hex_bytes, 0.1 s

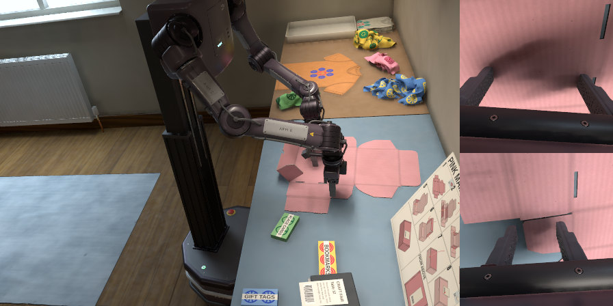R 207 983 1158, 3 99 10, 30 -10 95, 50. L 199 1006 1390, 12 99 -6, 46 0 89, 109. Base. Camera 1022, -9 56 82, 99 16 0

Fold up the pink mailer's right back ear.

7ED8028058008008008C3800800800800800800000800800800
